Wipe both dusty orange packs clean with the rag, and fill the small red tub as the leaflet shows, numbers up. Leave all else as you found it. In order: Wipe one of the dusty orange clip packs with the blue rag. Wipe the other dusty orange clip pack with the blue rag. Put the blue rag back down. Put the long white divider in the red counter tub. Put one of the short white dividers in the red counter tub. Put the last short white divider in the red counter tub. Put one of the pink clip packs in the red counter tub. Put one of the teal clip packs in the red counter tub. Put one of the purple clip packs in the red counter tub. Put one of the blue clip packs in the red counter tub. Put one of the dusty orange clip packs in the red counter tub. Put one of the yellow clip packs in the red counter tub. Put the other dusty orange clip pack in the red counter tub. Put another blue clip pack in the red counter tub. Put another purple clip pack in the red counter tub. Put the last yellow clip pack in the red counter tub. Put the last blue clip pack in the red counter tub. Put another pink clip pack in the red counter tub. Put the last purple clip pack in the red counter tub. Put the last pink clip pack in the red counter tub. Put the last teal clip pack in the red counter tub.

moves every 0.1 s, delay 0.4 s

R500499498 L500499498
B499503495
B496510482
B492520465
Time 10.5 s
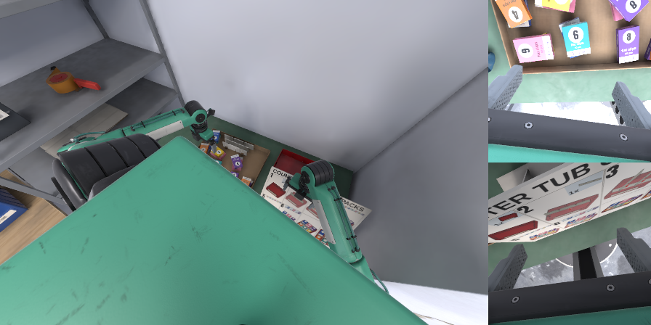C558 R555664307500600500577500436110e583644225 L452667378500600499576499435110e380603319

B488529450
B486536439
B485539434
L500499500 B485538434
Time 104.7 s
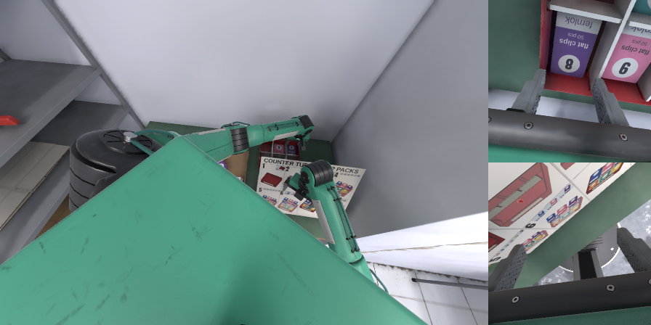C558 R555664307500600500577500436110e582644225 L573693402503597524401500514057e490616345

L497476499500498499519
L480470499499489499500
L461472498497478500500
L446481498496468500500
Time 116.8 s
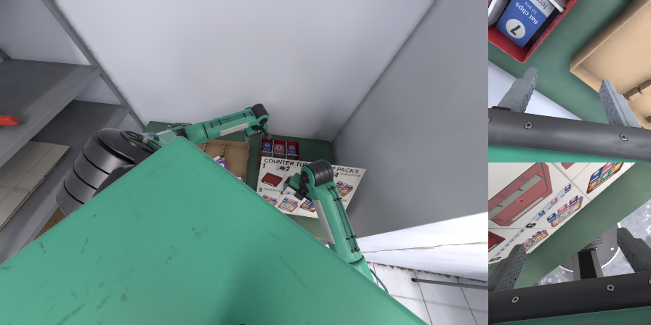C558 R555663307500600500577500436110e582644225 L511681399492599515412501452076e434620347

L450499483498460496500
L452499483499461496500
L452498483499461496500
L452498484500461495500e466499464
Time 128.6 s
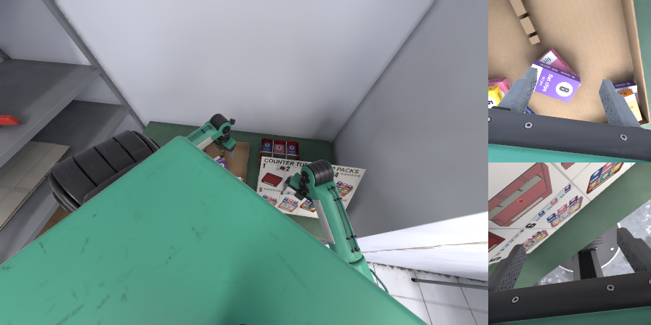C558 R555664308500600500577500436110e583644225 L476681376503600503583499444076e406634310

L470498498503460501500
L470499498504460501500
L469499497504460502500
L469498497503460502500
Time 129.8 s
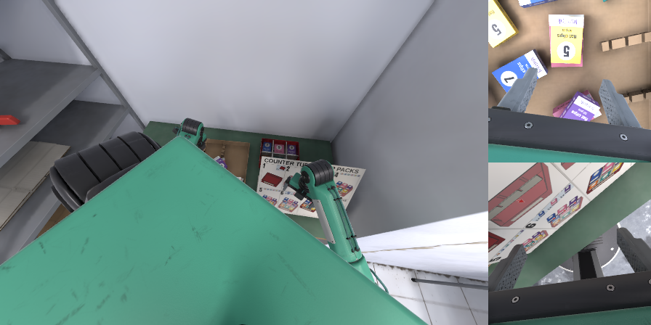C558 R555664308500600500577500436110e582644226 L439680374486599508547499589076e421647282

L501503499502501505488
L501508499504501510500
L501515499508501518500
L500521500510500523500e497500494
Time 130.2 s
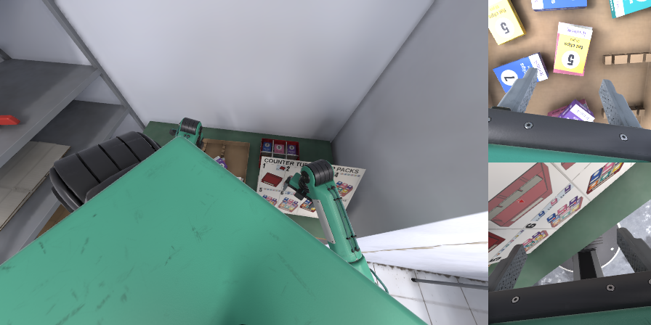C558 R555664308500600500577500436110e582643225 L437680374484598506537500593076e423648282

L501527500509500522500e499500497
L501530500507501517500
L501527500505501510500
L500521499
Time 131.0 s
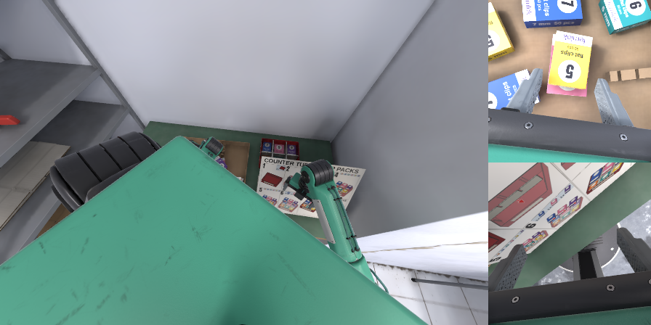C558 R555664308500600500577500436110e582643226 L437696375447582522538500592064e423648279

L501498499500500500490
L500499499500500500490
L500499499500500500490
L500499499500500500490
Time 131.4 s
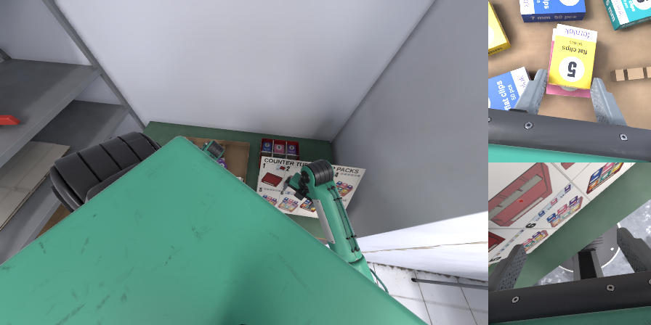C558 R555664308500600500577500436110e582644226 L437700375447582522538500593049e424648278

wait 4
L500488499
L501476499500501500500
L507462500500507499500e489496503
L516455501499514498500e484494506
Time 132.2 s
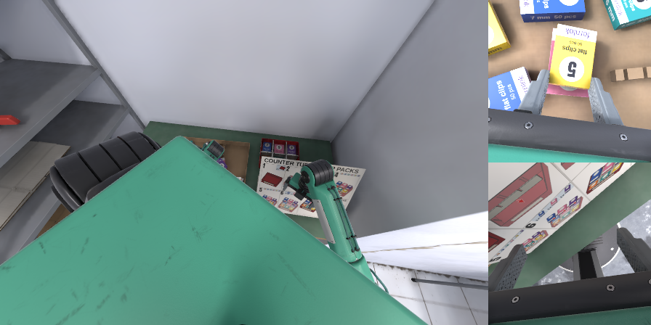C558 R555664308500600500577500436110e582644226 L437700375447582522538500593048e424648279

L528466503497525496500e481493507
L538484506496534496500e479492508
L543496506495538496500e478490511
L545498505495538496500e479488516
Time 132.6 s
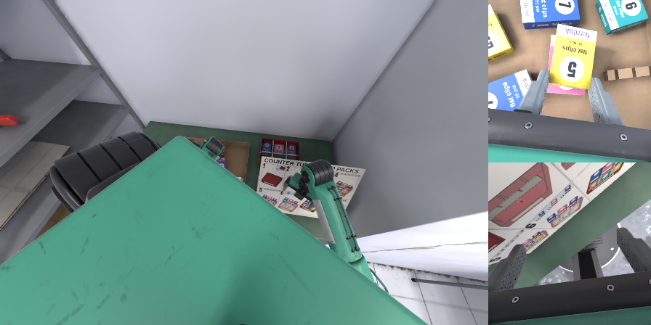C558 R555664308500600500577500436110e582643225 L438691375448582524542500591048e422648279

L546498504494539496500
L545498503493539497500
L544498503493539498500
L544497502493539499500
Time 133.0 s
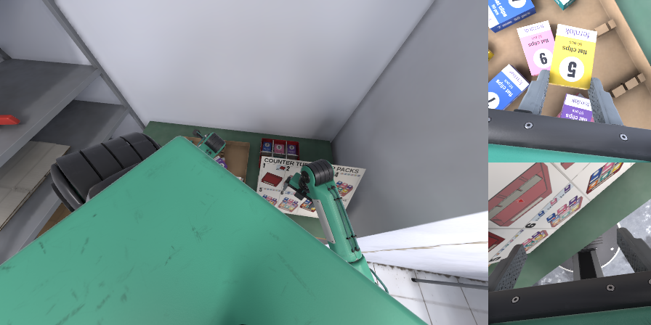C558 R555663308500600500577500436110e582643226 L452682378467586538576501565048e413644282

L544497502493540500500
L543498501493539501500
L542498500493539502500
L542497499493539503500
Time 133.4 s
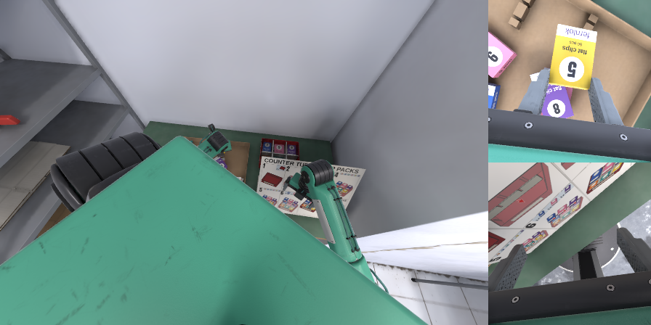C558 R555664308500600500577500436110e582643226 L471682379493591541599501514048e406639292

L541497499494539504500
L540497499494539504500
L539497498495538505500
L539496497496539506500
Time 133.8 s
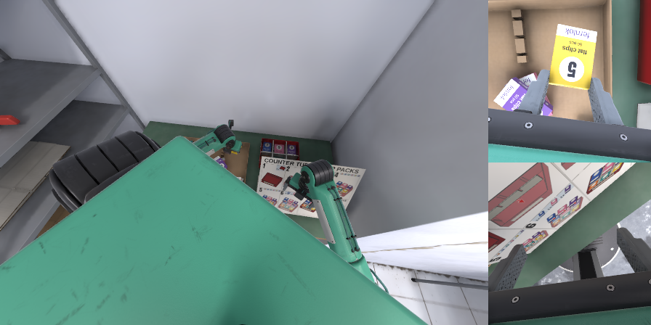C558 R555664308500600500577500436110e583644225 L489681380513595530591501458048e405633309

L539497496497539506500
L538496496498538506500
L537496495500538507500e541497524
L537496494501538507500
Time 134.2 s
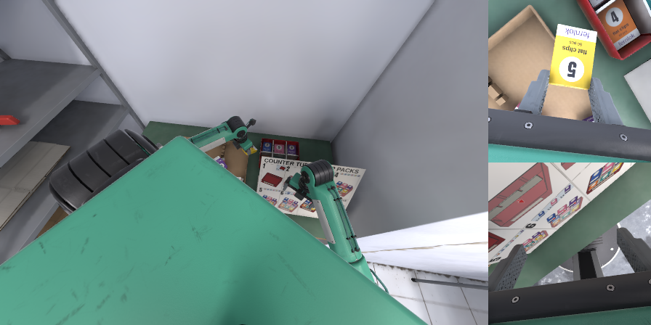C558 R555664307500600500577500436110e582643225 L505680380518597512554500416048e413629326

L537497494501538507500
L537496495502538506500
L537496496503539506500
L537496496504539505500
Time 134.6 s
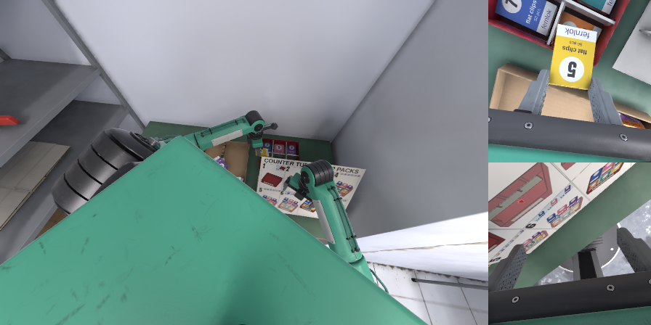C558 R555664307500600500577500436110e582644225 L521679379512599500500500400048e429627338

L538496496505538505500
L538496496506538504500
L538495496506539503500
L539495497506539502500
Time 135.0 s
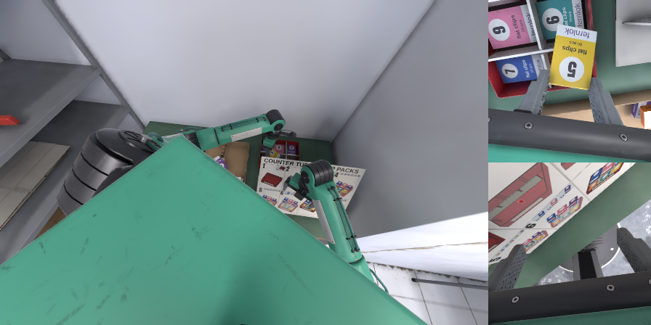C558 R555663307500600500577500436110e582644225 L537678377502600499446500416048e447624347

L538496497507537501500
L536496497507535501500
L528496497505527500500
L520496498503519499500
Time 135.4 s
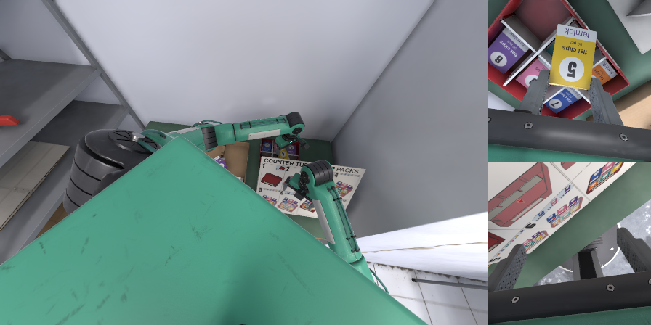C558 R555663307500600500577500436110e582644225 L552677376497600507409500458048e462619351

L509498498502510499500
hold
hold
hold
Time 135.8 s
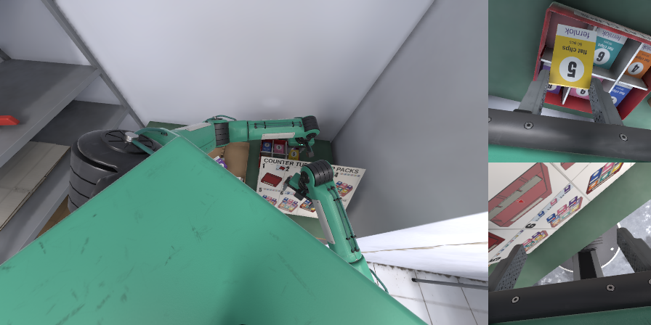C558 R554664307500600500577500436110e582644225 L567675376500599516400499505048e474614353

L500499499
hold
L500504499
L500514499
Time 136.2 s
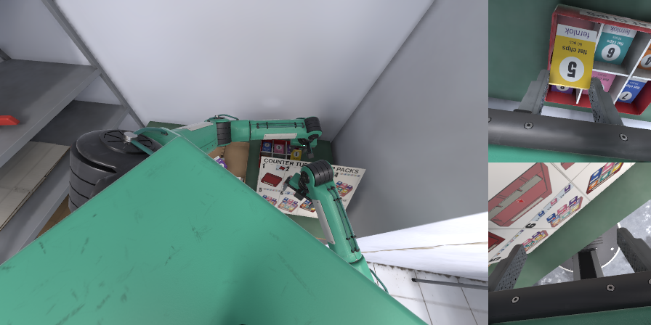C558 R555663307500600500577500436110e582644225 L569675376503598518401500514048e475614353

L499527498
L499536498
L499535498
L499525497500500500500
L500513497500500500510
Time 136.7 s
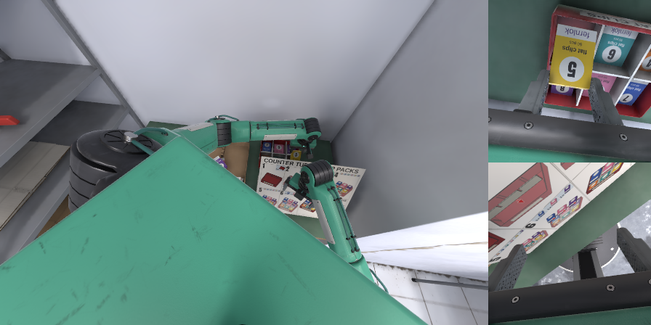C558 R555663307500600500577500436110e582644225 L569677376503598518401500514048e475615352

L500505497500500500509
hold
hold
hold
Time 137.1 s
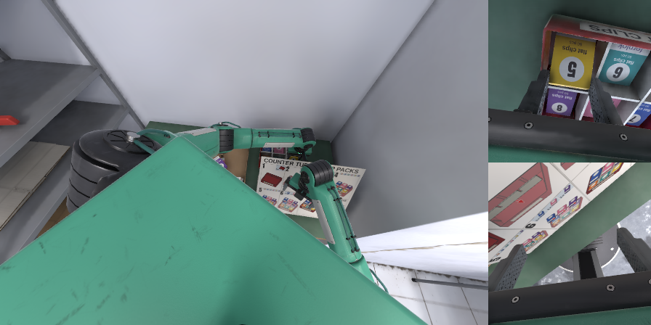C558 R555663307500600500577500436110e582644225 L569692375502598518401500514048e477619348

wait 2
L499498499
hold
L499499499
hold
L499499499
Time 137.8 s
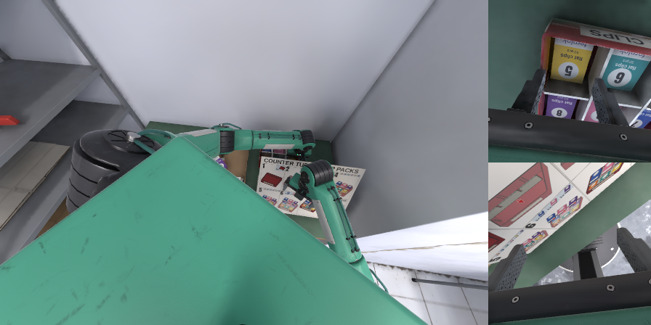C558 R555664307500600500577500436110e582644225 L569693375502598517401500514057e478619348

hold
L500497499
L500489499
L498478499500499500519
L487471500500489500500
L475471501499478500500
L464481502498469500500
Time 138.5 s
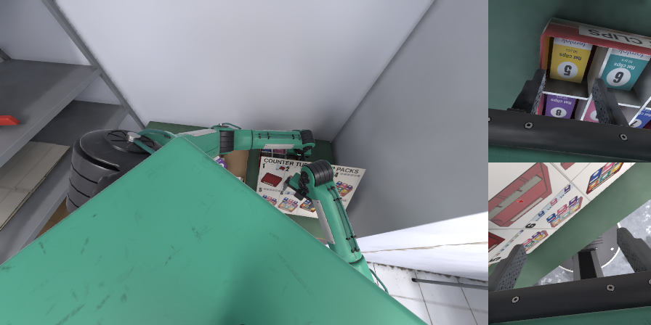C558 R555663307500600500577500436110e582644225 L569693375502598517401500514057e477619348

L459493502497464500500
L457499503498462500500
L457499503498461499500
L457499502498461499500
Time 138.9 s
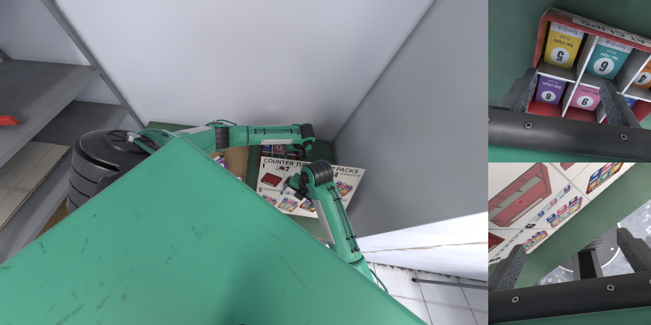C558 R554664307500600500577500436110e582644225 L564683375500599517400500499076e471618351

L457499501498461499500
L458499501499461499500
L458499502499461499500
L458499502499462498500
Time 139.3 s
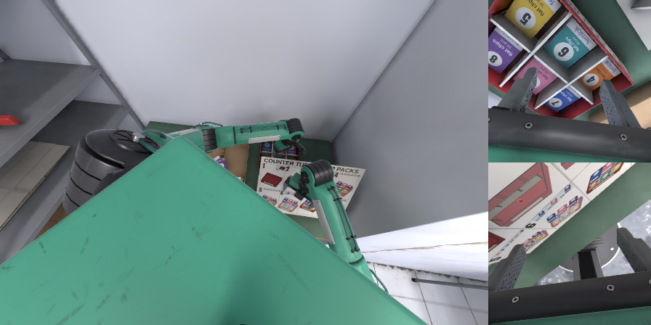C558 R555663307500600500577500436110e582644225 L547681377493599512415501447076e459621349

L458498502499461498500
L459498502499462498500
L459498502500462498500
L459499502501462499500
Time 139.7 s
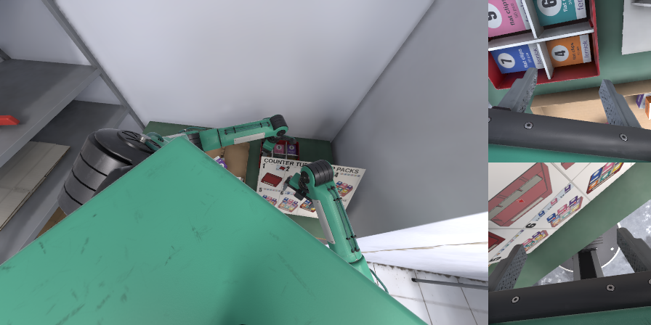C558 R555663307500600500577500436110e582644225 L529681378491599505457501410076e445624346

L460499501501461499500
L463498496501461498500
L466498488501461498500
L472498475501461498500e475511467
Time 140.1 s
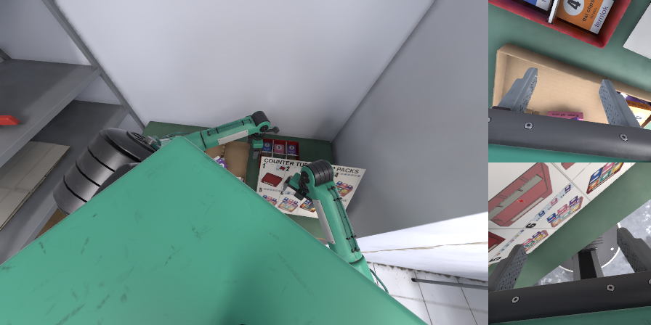C558 R555663307500600500577500436110e582644225 L512681379493600499512500401076e430626340

L479499463501463499500e479515461
L487499449502465499500
L494498440502467499500
L498498438501471500500
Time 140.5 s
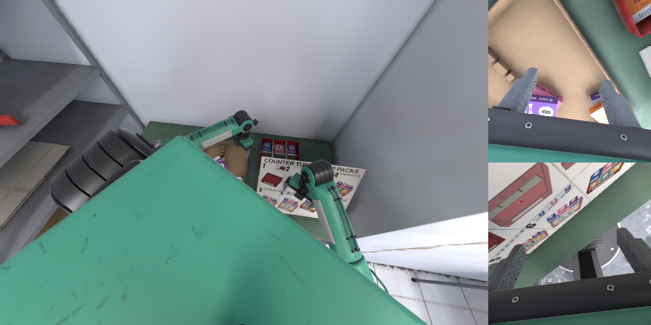C558 R555664307500600500577500436110e582644225 L496681377497600497564500423076e417628330

L500499442501474500500
L501499455501480500500
L501499468501486500500
L501500484500494500500
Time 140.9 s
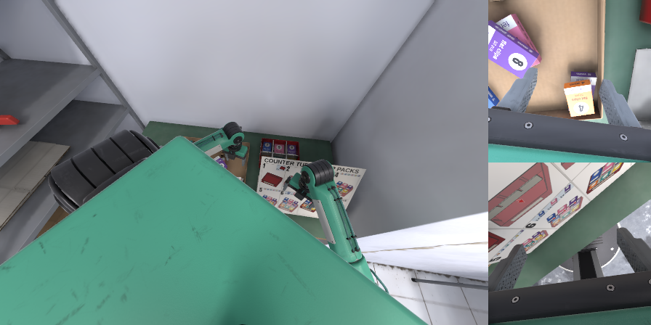C558 R555663307500600500577500436110e582643225 L490680358500600499594500465076e409634312

L500500494
hold
L500499499500500500500
L500500499500500500484
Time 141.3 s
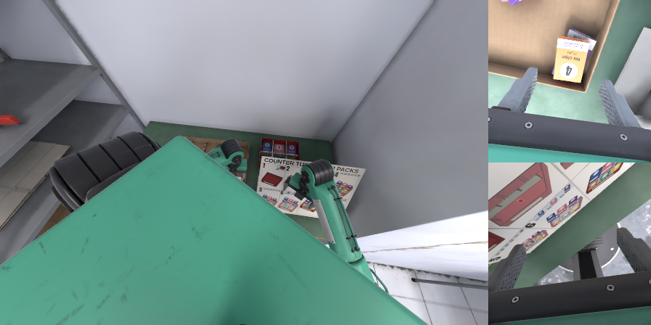C558 R555663308500600500577500436110e582643226 L490680339500600501600500495076e408639296

L501507505
L501517513
L502529519500501500500
L502537520
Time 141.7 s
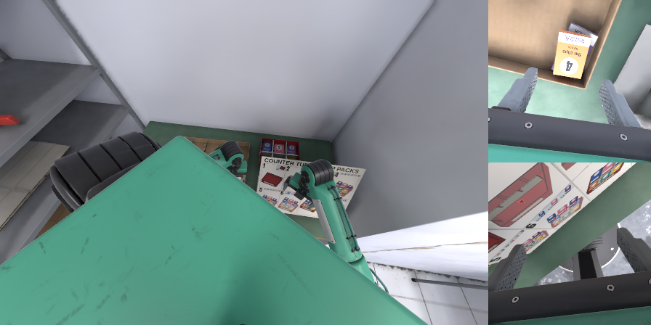C558 R555663308500600500577500436110e582643226 L490680338500600500600500496076e408639294

L501535513
L500527504
L500516499
L500506498
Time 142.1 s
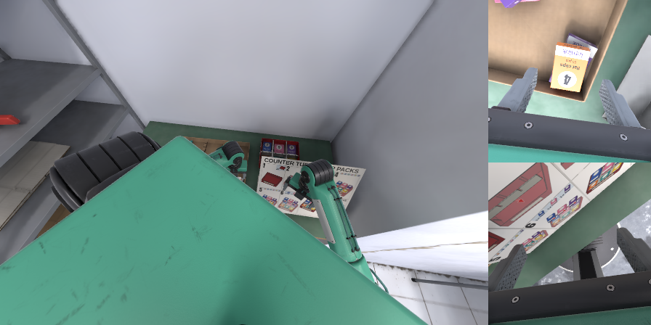C558 R555663308500600500577500436110e582643226 L490688343500600500600500496070e409640296

hold
hold
L500499499500500500460
L500499499500500500460
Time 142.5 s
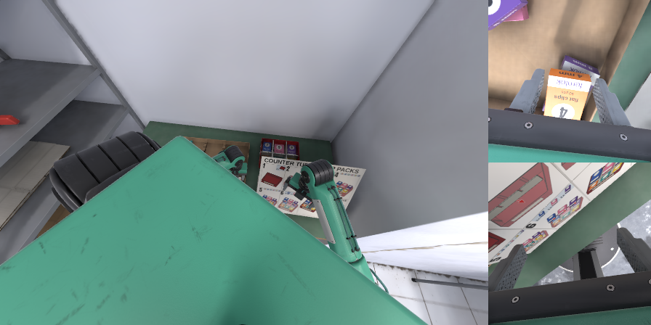C558 R555663308500600500577500436110e582643226 L490700347500600500600500495060e411641296

L500499499500500500460
L500499499500500500490
L500499499500500500490
L500499499500500500490
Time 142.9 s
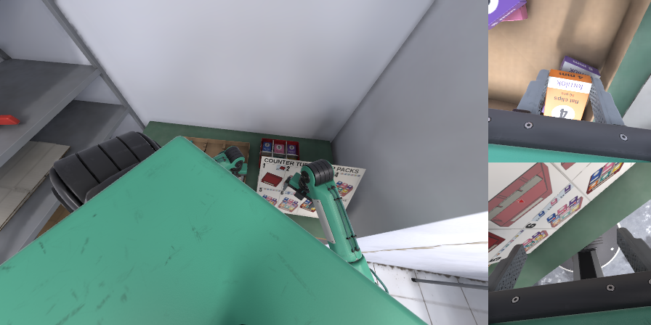C558 R555663308500600500577500436110e582643226 L490700347500600500600500495049e411641296

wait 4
L500488498
L500475499501502500500
L501462505501509500500
L503457512501518500500
L505469520501528500500
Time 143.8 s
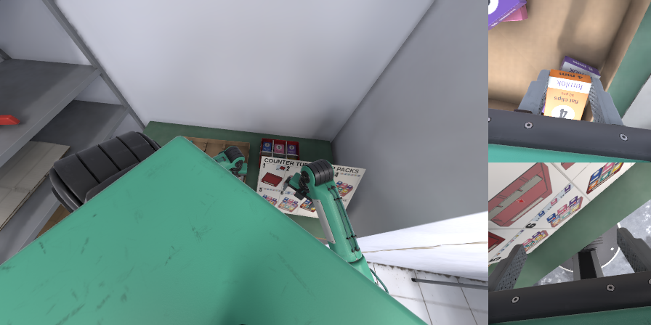C558 R555663308500600500577500436110e582643226 L490700347500600500600500495048e411641296

L506486525501536500500
L507496528501540500500
L507497528501541499500
L507497527501541499500
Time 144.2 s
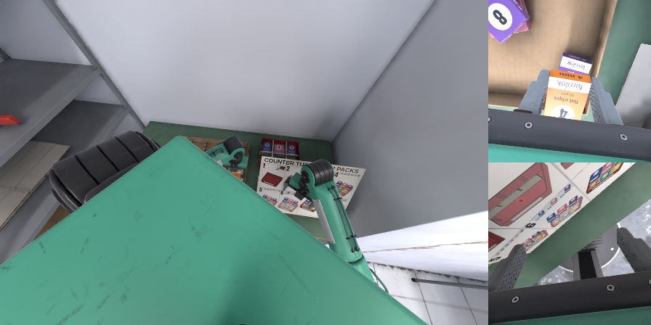C558 R555663308500600500577500436110e582643226 L491685351501600501597500477048e409638302

L507497527501541499500
L507497527501541498500
L507496526501540498500
L510496522501540498500
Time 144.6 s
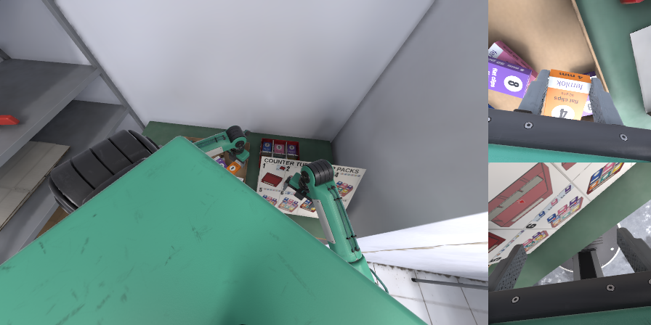C558 R555663308500600500577500436110e582643225 L494683362502600502569500428048e408630319

L513497516501541498500
L518497509500541498500
L521497503500540499500e519498515
L525497496500540499500
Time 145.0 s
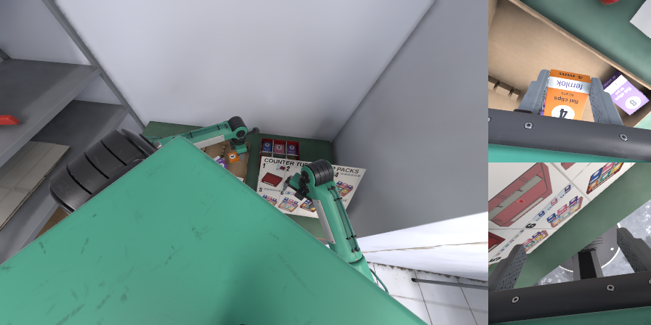C558 R555663307500600500577500436110e582643225 L497682374506600501517500401048e409622332

L528497492500540499500
L529496491499540498500
L529496490498541498500
L528497491499540499500
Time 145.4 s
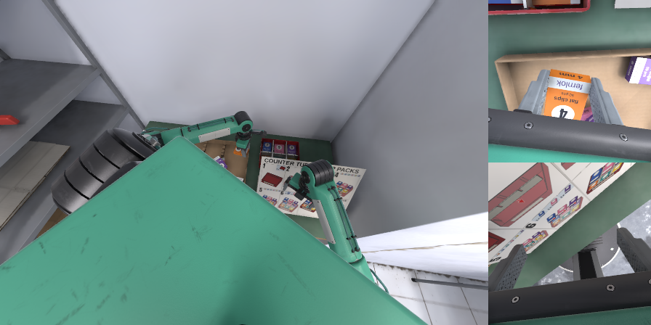C558 R555663307500600500577500436110e582643225 L505681378507600496458500409048e414619340

L528497490499540499500
L527497491499539500500
L526497491499537500500
L520497493499529500500
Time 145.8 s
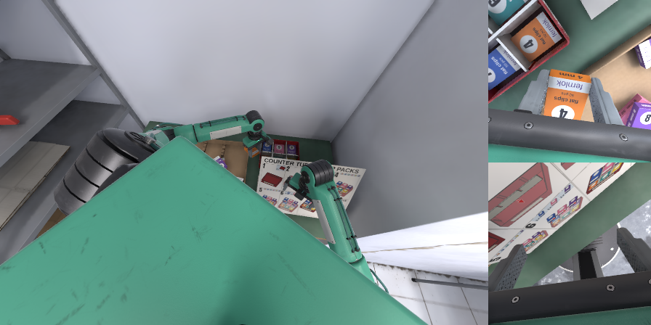C558 R555663307500600500577500436110e582643225 L517680375506599490415500448048e424618346

L514498495499521500500
L507498497500511500500
hold
L500498498500500499500
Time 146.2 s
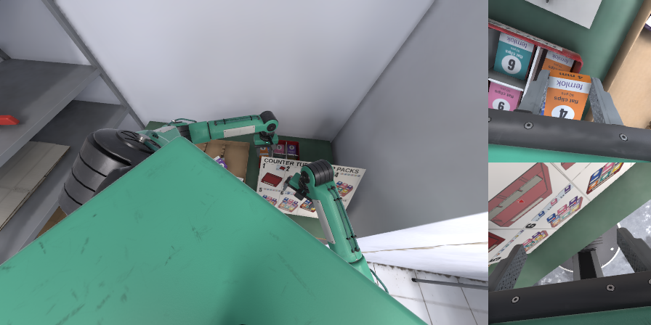C558 R555663307500600500577500436110e582643225 L528680372500599487400500501048e437617351

hold
L500500499499500500500
L500506499494500501500
L501513499487500502500
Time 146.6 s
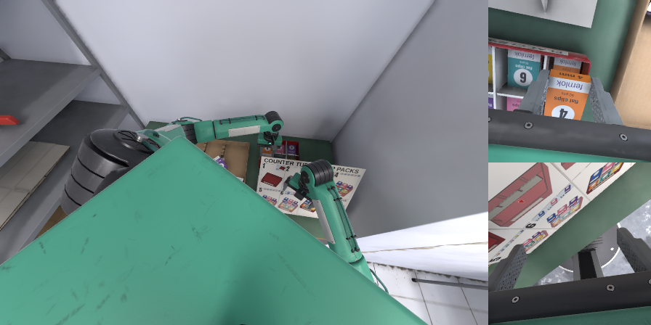C558 R555663307500600500577500436110e582644225 L530679371498599487401500515048e441617352

L501520500481500503500
L501524501478500504500
L501521501484500503500
L501515501492500501510
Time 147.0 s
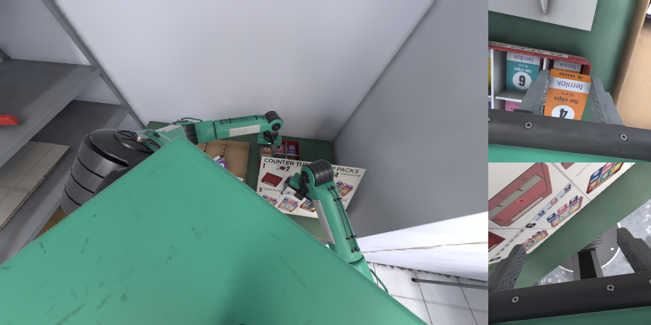C558 R555663307500600500577500436110e582644225 L530682371497598480401500514048e442617352

L499507499498500500509
L499501498
hold
hold
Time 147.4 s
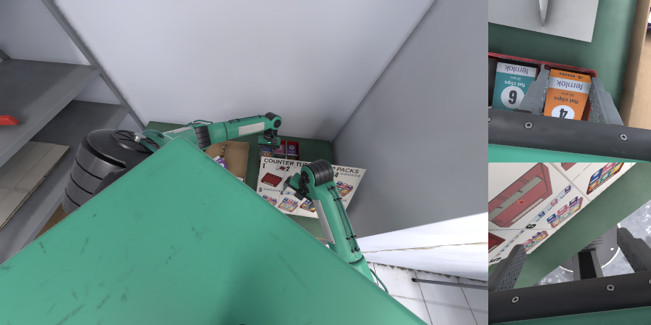C558 R555663307500600500577500436110e582643225 L531691372493589455401500514048e454619351

hold
hold
L500499499
L501499499
hold
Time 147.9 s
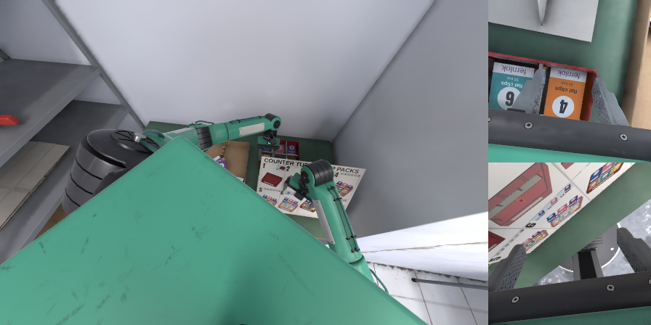C558 R555663307500600500577500436110e582644225 L530692372494589454401500514057e455620351

hold
hold
L500488498
L498477498500498500519
L489470498503488500500
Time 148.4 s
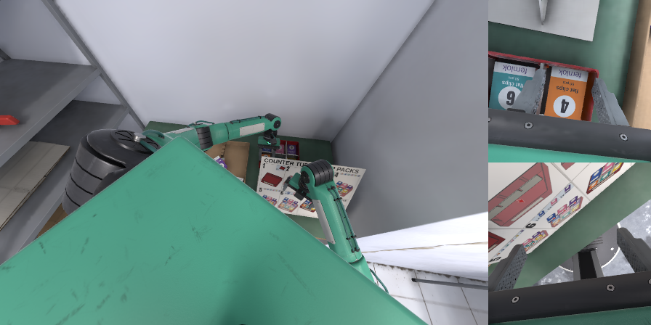C558 R555663307500600500577500436110e582644225 L531692372494589454401500514057e456620351

L480472496506477500500
L471482495507469501500
L467493494508464502500
L465499495509461503500
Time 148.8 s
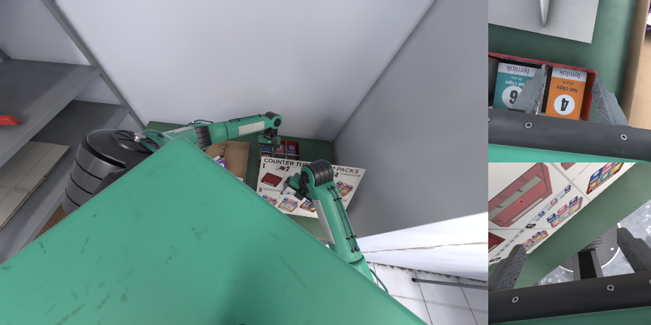C558 R555663307500600500577500436110e582644225 L531688372494589454401500513065e453619351

L465499495508461503500
L465499495507462505500
L464499495507462506500e460492482
L463499496506462507500e464492482
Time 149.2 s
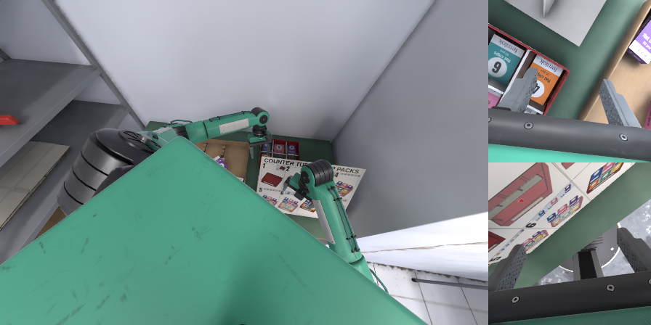C558 R555663307500600500577500436110e582644225 L520680371510593465404499472076e431618348

L462499495505462508500
L462499494503462508500
L461499494502461509500
L460499494501461510500
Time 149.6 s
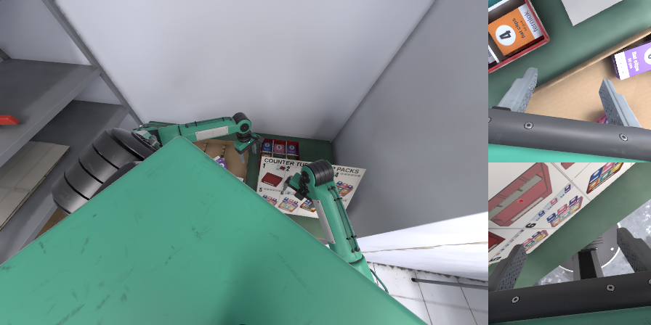C558 R555663307500600500577500436110e582644225 L505681369518597485434500425076e410615341

L461499493500461510500
L461499492499462509500
L460499491497461509500
L460499491496462509500
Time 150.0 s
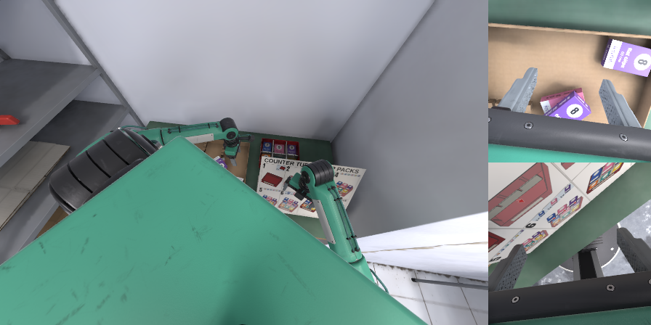C558 R555663307500600500577500436110e582644225 L489681368510599498484500401076e397610335

L462499490495462508500
L462499490494462507500e486494486
L462499490492461507500
L463499489491461506500
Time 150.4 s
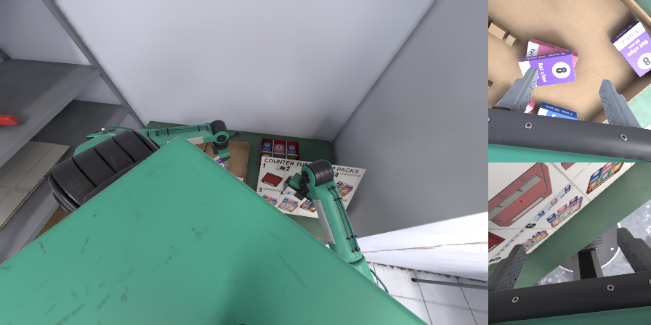C558 R555663308500600500577500436110e583644225 L472681365497600499540500408076e389606330

L464498489492462504500
L466498490492464503500
L469498490492467502500
L476498492493473501500
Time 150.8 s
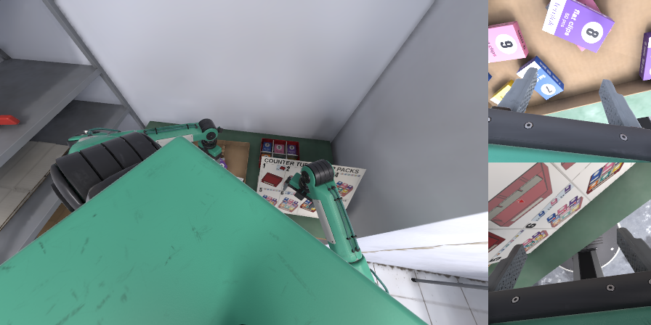C558 R555663308500600500577500436110e583643225 L456681361491599485583499444076e382602324

L483498494495481500500
L491499497498490500500
hold
hold
